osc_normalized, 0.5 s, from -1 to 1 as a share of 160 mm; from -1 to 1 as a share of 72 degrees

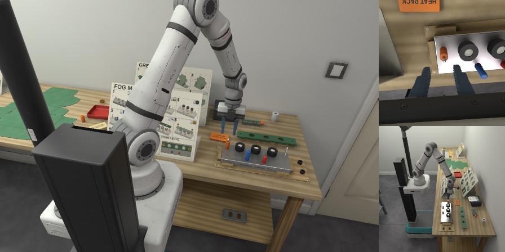R 420 -263 132, -14 0 -99, 0 -100 0, 38. Base. Camera -433 -248 734, 81 15 -57, 20 -98 3

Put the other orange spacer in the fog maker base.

[0.005, 0.462, 0.548, 0.004, -0.004, 0.011, 0.30, 0.000, 0.000, 0.000]
